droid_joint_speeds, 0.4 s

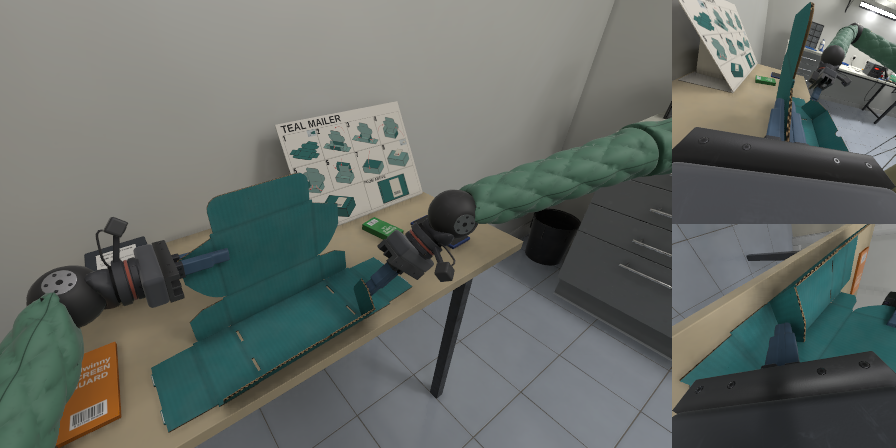R joints 107 40 -112 112 104 -28 68, 760 20 54, 22 70 -68, -3 71 71, 0. L joints 60 49 -45 85 143 -65 114, 875 254 162, 5 -100 -9, -100 -5 3, 3. Torso joints 462. Base. Camera 385 313 504, 73 -43 -54, -52 -85 -2

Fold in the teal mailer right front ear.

[0.11, -0.17, -0.08, 0.04, -0.16, 0.10, 0.32, 1.00, 0.00, 0.00, 0.00, 0.00, 0.00, 0.00, 0.00, 1.00, 0.000, 0.000, 0.000, 0.000]
